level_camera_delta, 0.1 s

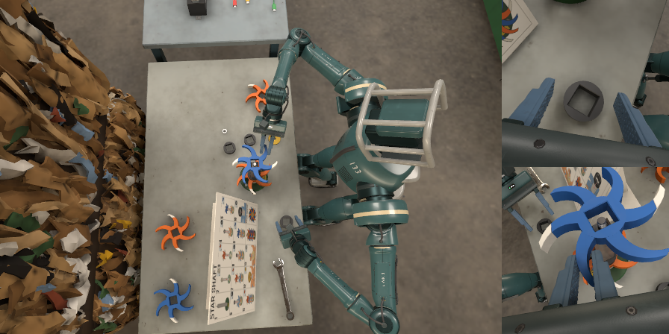R 64 1096 356, -14 71 -69, -98 1 20, 17. L 160 1285 112, -20 74 64, 95 -1 30, 72. Base. Camera 1332, 1 97 26, 100 -1 0

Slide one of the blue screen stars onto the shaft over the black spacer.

R500513499500500500483 L500500500500500500500 B500500500
